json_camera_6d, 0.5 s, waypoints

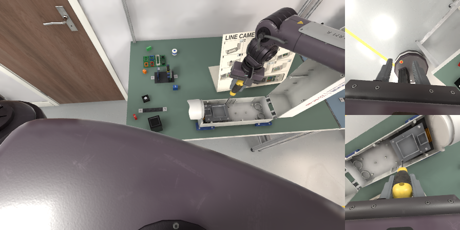R 283 -123 657, 0 41 91, -96 -27 12, 31. L -486 61 569, 0 41 91, 76 -59 26, 44. Base. Head 20 66. Camera 1599, 0 -40 -91
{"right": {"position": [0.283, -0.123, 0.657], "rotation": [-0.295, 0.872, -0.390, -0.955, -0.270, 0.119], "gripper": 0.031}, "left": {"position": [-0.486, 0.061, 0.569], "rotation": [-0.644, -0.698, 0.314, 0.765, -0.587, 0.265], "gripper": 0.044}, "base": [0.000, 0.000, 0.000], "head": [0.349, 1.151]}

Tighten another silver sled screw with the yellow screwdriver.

{"right": {"position": [0.279, -0.122, 0.654], "rotation": [0.665, 0.684, -0.301, -0.747, 0.609, -0.267], "gripper": 0.000}, "left": {"position": [-0.486, 0.061, 0.568], "rotation": [-0.644, -0.698, 0.313, 0.765, -0.588, 0.265], "gripper": 0.044}, "base": [0.000, 0.000, 0.000], "head": [0.348, 1.151]}
